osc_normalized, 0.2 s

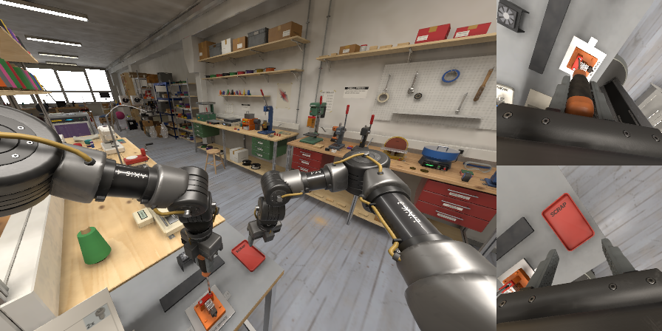R 559 -249 148, 31 0 -95, 1 -100 0, 69. L 490 -35 209, 0 0 -100, -79 -62 -1, 29. Base. Camera 135 -34 672, 85 -33 -40, -36 -93 0

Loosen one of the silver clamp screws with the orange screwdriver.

[0.000, 0.000, 0.000, 0.000, 0.000, 0.000, -0.26, -0.005, -0.007, 0.001, -0.004, -0.004, 0.588, 1.00, 0.000, 0.000, 0.000]
